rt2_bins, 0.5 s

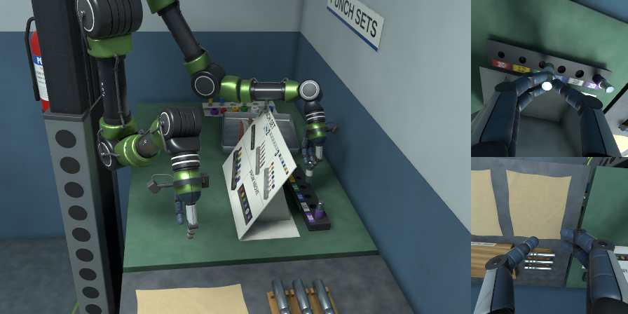R 307 -479 1097, 0 0 -100, -37 93 0, 34, tips 0 -26 146, 12 25 147, -12 25 147. L 632 59 961, -1 0 -100, 40 -91 0, 6, tips 0 11 145, 12 -12 146, -12 -12 147. Base. Camera 453 -1310 1798, -5 85 -52, 100 8 4

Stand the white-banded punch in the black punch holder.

0 128 128 128 128 128 128 186 128 128 128 128 128 128 128 128 128 136 85 119 128 128 114 255 128 128 128 128 128 128 128 128 128 128 128 128
